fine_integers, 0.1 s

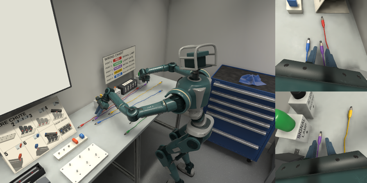R 594 -194 915, 21 -58 -79, -94 -35 0, 28. L 592 492 912, 20 57 -80, 94 -33 1, 28. Base. Camera -317 1163 1774, 51 -69 -52, -80 -60 0
59425,-19430,91454,21918,-15149,7478,2832,59161,49155,91213,-21799,-15549,-7341,2762,0,0,0

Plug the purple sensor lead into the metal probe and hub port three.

60546,-20529,89197,21959,-15148,7502,2832,59970,49899,88904,-21868,-15481,-7386,2762,-6,2,1
